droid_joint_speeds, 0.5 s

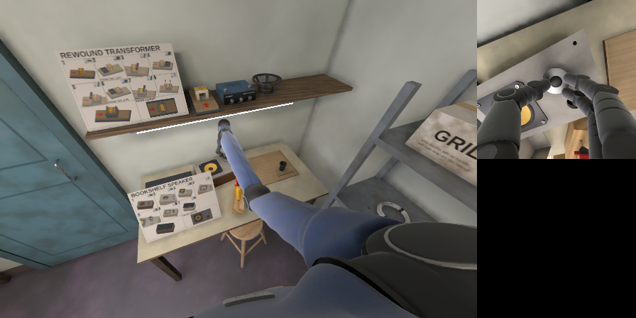R joints 41 0 -2 57 13 -98 100, 991 -246 911, 1 0 -100, -37 -93 0, 22, tips 0 -23 176, 15 22 178, -15 21 178. Torso joints 935. Base. Head -20 44. Camera 134 -32 1753, 67 -24 -70, -34 -94 0

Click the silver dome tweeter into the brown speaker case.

[0.01, -0.01, 0.01, -0.07, 0.00, 0.05, -0.01, 0.87, 0.000, 0.002, -0.001, 0.000, 0.000, 0.000, 0.000, -0.002, 0.000, -0.001, 0.000, 0.000, 0.000, 0.00, 0.00]
